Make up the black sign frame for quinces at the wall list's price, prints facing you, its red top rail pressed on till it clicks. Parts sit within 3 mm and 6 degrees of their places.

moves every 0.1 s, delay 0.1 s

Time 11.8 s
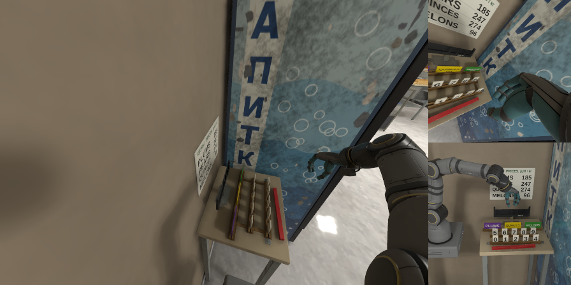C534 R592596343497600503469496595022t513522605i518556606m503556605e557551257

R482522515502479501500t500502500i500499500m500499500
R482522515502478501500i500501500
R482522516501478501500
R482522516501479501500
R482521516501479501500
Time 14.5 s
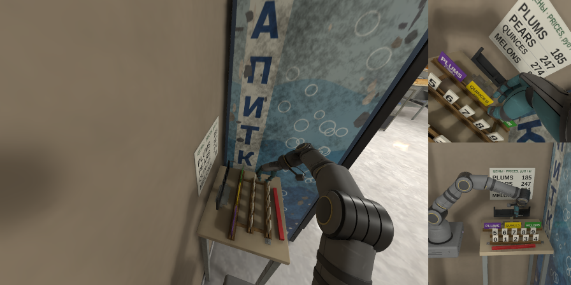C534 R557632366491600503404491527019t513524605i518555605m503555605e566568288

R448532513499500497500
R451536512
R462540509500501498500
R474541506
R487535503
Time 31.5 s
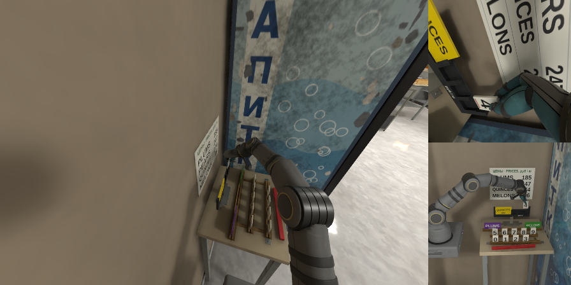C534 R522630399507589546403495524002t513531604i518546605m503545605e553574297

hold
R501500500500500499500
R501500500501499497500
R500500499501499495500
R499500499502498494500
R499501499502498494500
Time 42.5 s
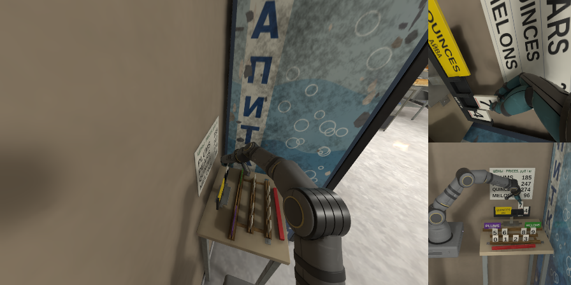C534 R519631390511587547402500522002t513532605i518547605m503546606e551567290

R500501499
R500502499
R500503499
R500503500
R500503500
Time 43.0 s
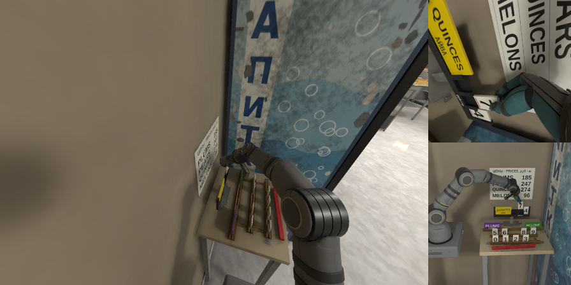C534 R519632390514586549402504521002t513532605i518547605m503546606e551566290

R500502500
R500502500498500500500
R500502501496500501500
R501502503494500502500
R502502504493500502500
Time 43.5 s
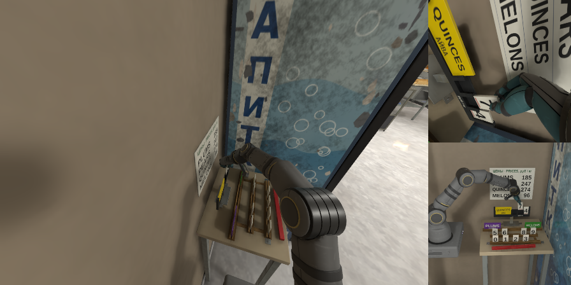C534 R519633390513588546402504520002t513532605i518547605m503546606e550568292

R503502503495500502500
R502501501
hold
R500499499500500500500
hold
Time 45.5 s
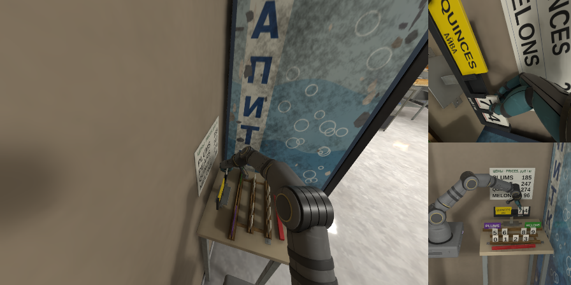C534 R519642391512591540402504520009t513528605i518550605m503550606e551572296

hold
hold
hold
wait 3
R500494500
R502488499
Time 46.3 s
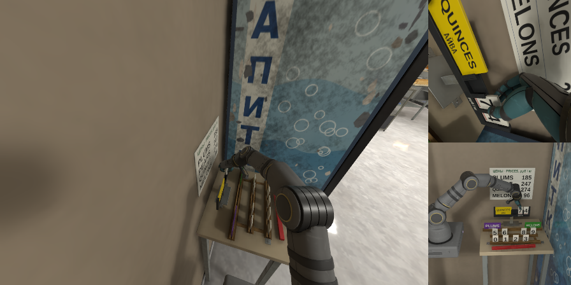C534 R519642391512591540402504520019t513524605i518555605m503556606e551572296

R507478494
R516474488
R531480479e509480479
R543492472499500501500e514480476
R552504469499501502500e518483476
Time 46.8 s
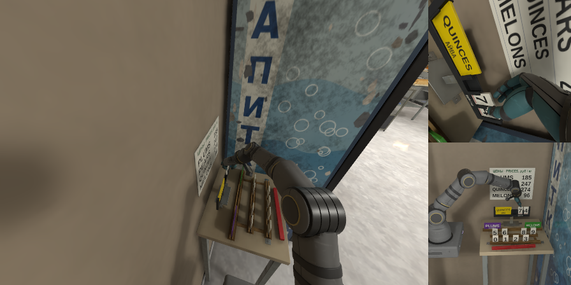C534 R526634386512591541402504520019t513524605i518555605m503556606e554565289

R555509469499501503500e520487479
R555512470499501504500
R555512470499501504500
R555513470498502504500
R555514470498502503500
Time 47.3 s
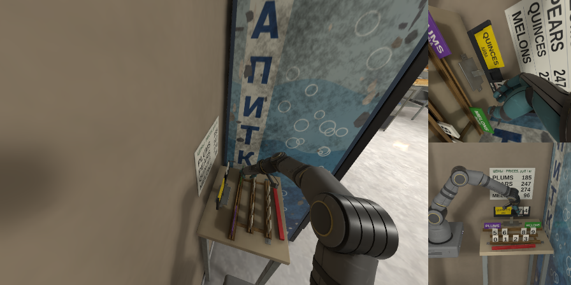C534 R549638373508592540402499522019t513524605i518555605m503556606e562561280

R554516471498502504500
R551520473498502504500
R541528478
R529534484
R516532491
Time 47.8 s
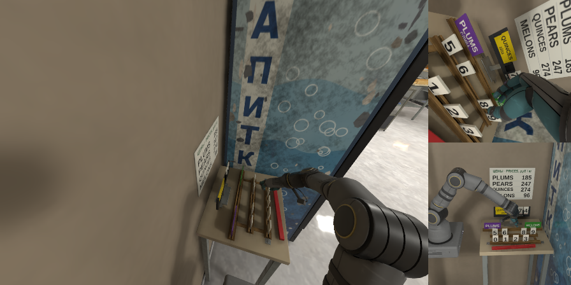C534 R571647361504593537403495525019t513524605i518555605m503556606e570563279

R507524496500500500500
R502513499
hold
hold
hold
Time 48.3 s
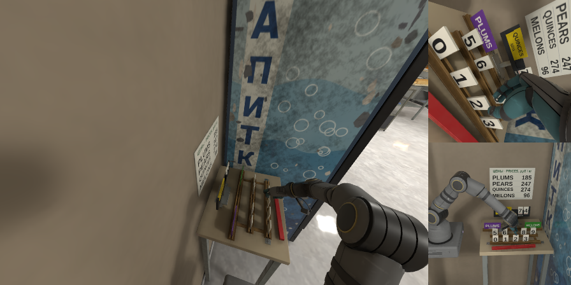C534 R573655360504593537403494525019t513524605i518555605m503556606e573565281

R500503501
R500506501
R500513501
R500516500
R500516500500501500500
R500512500
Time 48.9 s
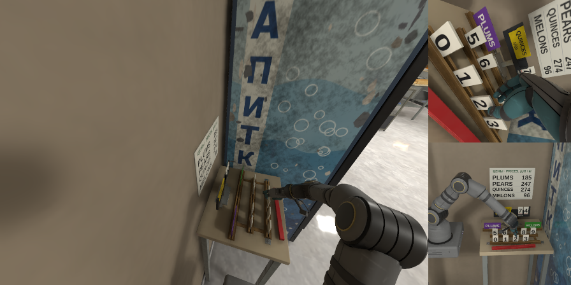C534 R573659360504593537403494525019t513524605i518555605m503556606e575567283

hold
R500503499
hold
Rt500505500i500497500m500496500
Rt500507500i500494500m500494500
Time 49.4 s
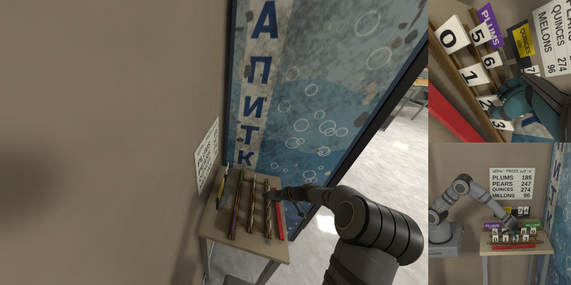C534 R573662360505593537403495525019t513524605i518555605m503556606e575568284

Rm500494500
Rt500507499i500494499m500493499
Rt500506499i500494499m500493499
Rt500505500i500495500m500494500
Rt500500499i500500501m500499500
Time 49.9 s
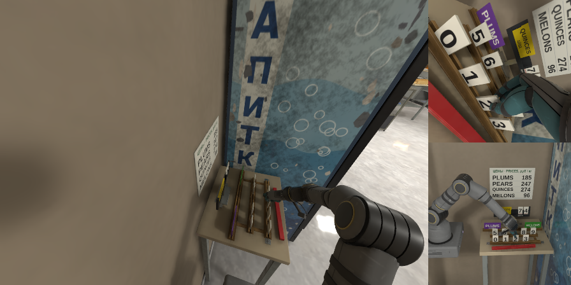C534 R573662360505593537403495525003t513532605i518547605m503547606e575568284

Rt501505498i500499499m500499499
Rt501509496i499496498m500498498
Rt501512496i499494497m500497498
hold
Rt501510497m501496498
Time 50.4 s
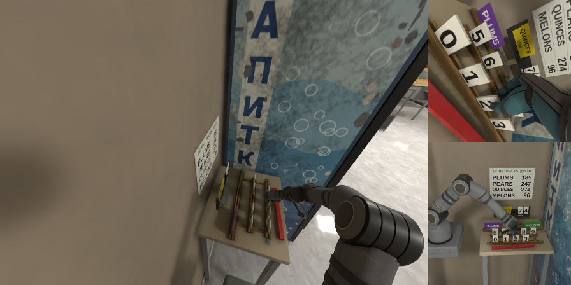C534 R573662360505593537403495525001t513533604i517547605m503547605e575568284

hold
hold
R501494500t501507497i500495498m500497498
R501486500t500506498i500496499m500497499
R500473500t500505498i500497499
R498461501t500504499i500498499m500498499
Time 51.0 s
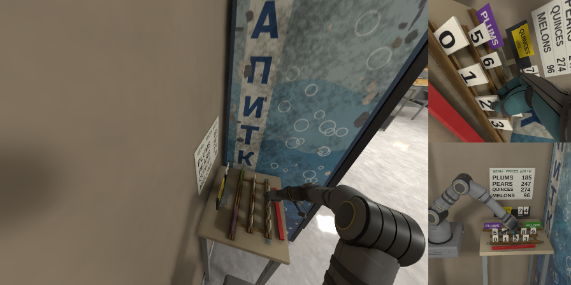C534 R573659360505593537403495525001t513533604i517547605m504547605e574566282

R489452504
R479450508501500500500t500503499
R464458514502500500500
R454469518503500499500
R446478521503499499500i500498500m500499500
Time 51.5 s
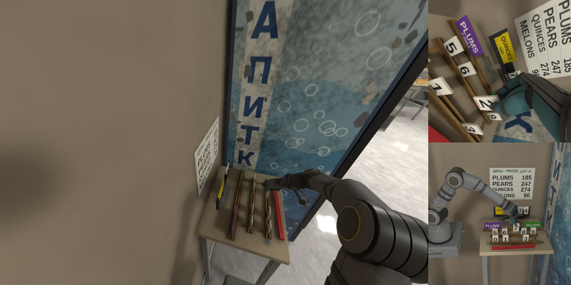C534 R565640363505592538403495526002t513532604i518547605m504546605e566559276

R444482522503499499500
R443483522503500500500
R444483521504500500500t500503499m500498499
R443484521504500499500
R444486521504500499500
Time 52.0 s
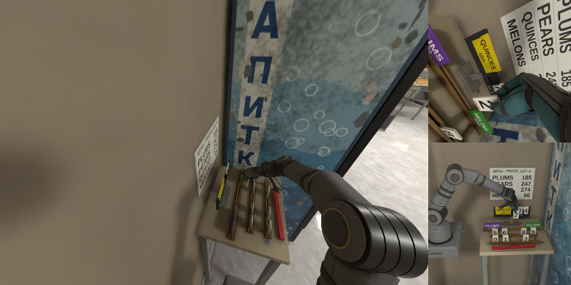C534 R540632372506590543403495525002t513532604i518547605m503547606e559559277

R446492519
R452498516
R464502511
R476502507
R488501503
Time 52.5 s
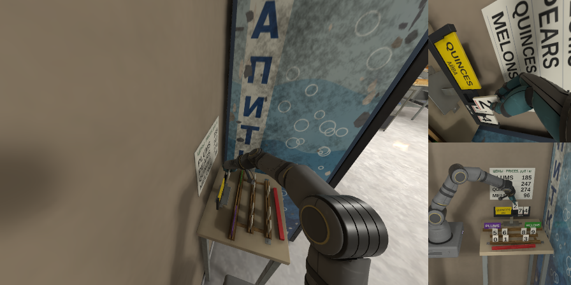C534 R519630379507589545403495525002t513532604i518547605m503547605e553561282

hold
hold
R501500500
hold
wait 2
R502502500499497500500e497501503
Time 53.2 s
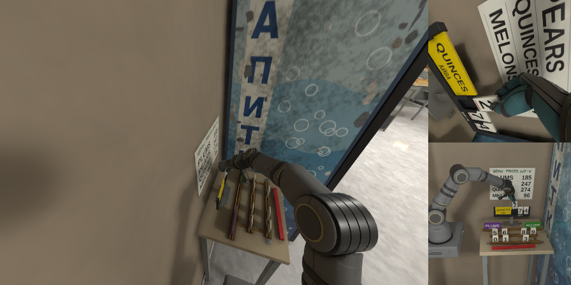C534 R517630380507589545403495525002t513532604i518547605m503547605e553561283

R502504499498495500500e498503505
R501504500
R500503500
R499502500500499500500
R499502500
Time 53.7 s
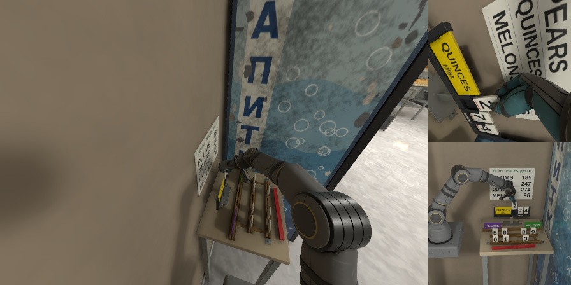C534 R517632380505590544402495520002t513532604i518547605m503547605e552562285

R500502500498500500500
R501502501496500501500
R501503502494500502500
R502503504493500502500
hold
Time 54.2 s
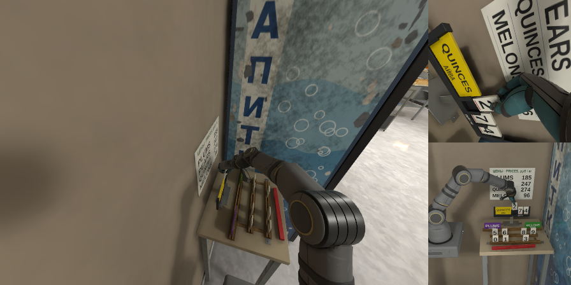C534 R516633380503592538402495520002t513532604i518547605m503547605e552564287

R502501501497500501500
hold
hold
hold
R501503500
R501507500
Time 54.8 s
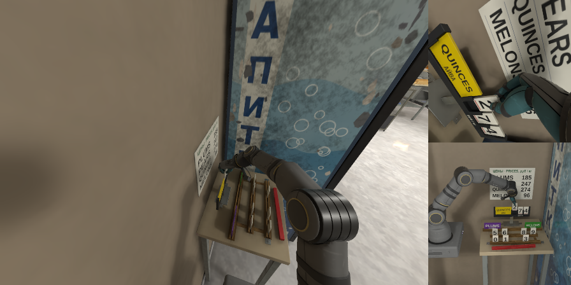C534 R517634381503593536402495521002t513532604i518547605m503547605e552565288

R501514500
R500518500
R501517500
R501513500t500502500m500499500
R501507500t500501500i500499500
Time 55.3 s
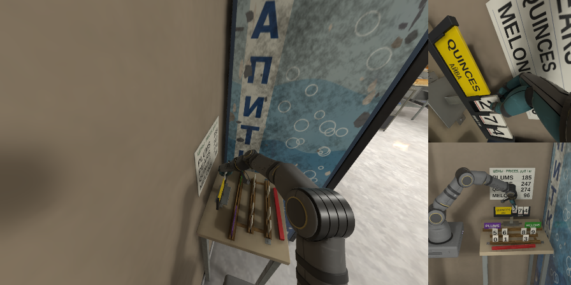C534 R517640381503593536402495520002t513532604i518547605m503547605e553567290

Rt500499500i500501500m500501500
Ri500502500
Rt500498500i500503500m500503500
Rt500497500i500503500m500503500
Rt500494500i500506500m500507500
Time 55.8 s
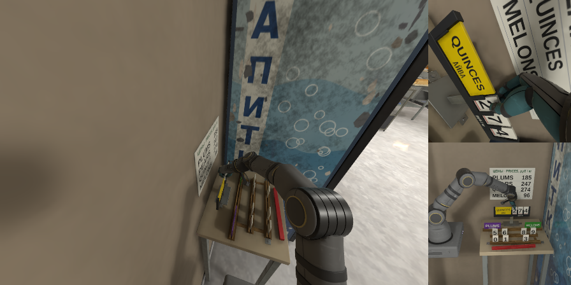C534 R516642381503593536402495521006t513530604i518549606m503549606e553567290

Rt500494500
Ri500504500
R501500500
hold
hold
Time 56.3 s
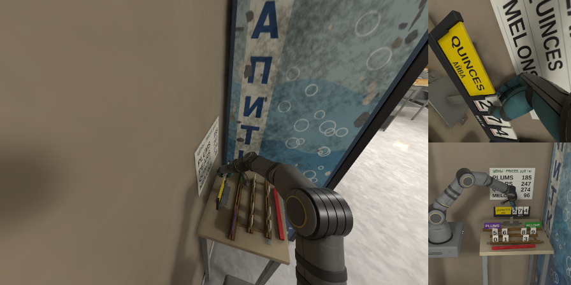C534 R516642381503593536402495521018t512524604i518555606m503555606e553567291

hold
hold
R501493500t500495500i500505500m500505500
R502486499
R510476493
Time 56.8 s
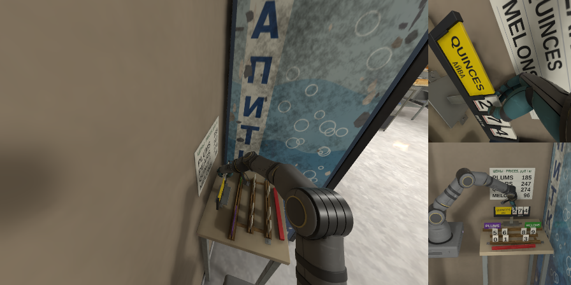C534 R517640381503593536402495520024t512521605i518558606m503558606e553566290

R521474486499500500500
R538482478497500501500
R550495474495500502500
R559506473493499504500
R563511475491499505500
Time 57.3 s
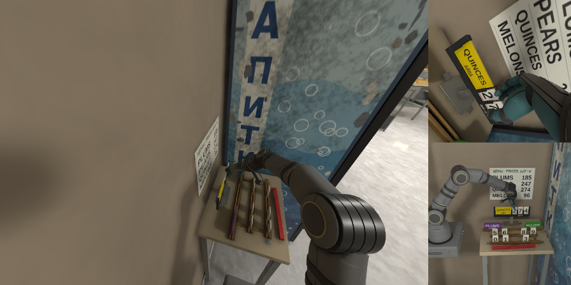C534 R532634372501595532402494521028t512519604i518560606m503560606e558561282

R564514477490499506500
R564515478490499506500
R563515478490499506500
R564515478490499506500
R563515477489499506500
